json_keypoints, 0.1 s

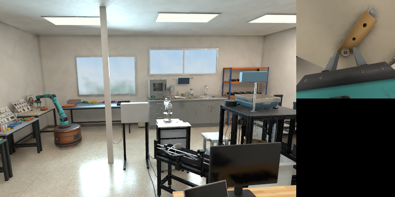R 673 -590 45, 0 0 -100, 84 55 0, 46. Base. Camera -508 4426 897, -33 -93 -16, -94 33 -1
{"arm": {"points": [673.0, -589.9, 165.5, 645.7, -607.7, 45.4, 700.6, -571.7, 45.5]}, "base": [0.0, 0.0, 0.000]}

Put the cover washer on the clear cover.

{"arm": {"points": [673.5, -589.4, 165.3, 656.5, -600.8, 45.4, 689.6, -579.1, 45.2]}}
